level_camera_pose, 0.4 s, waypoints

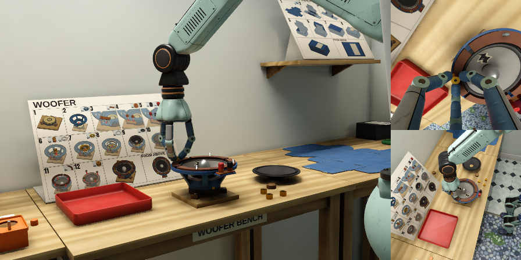R -59 206 1037, 0 100 0, 72 0 -70, 15, tips 0 -16 147, 13 8 147, -14 8 147. Base. Camera 321, 0 14 99, 100 3 0
R485552509500600500572500430015t500500500i500500500m500500500 B500500500

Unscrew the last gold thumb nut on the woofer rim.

R485552509500600500572500430023t500496500i503502500m497502500
